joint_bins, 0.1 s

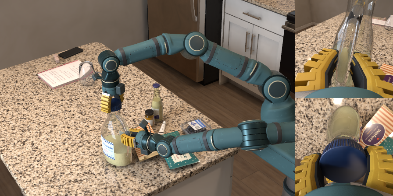R joints 33 45 23 49 -35 83 -129, 623 -499 263, 0 0 -100, -91 -41 0, 60. L joints -20 88 31 59 110 20 7, 617 -408 162, 34 -93 -14, -94 -33 -6, 17. Torso joints 215. Camera 1343 891 1241, -46 -72 -52, -83 56 -4

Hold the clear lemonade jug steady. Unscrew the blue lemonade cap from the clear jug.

128 128 129 128 127 129 119 147 128 128 128 128 128 128 128 4 128
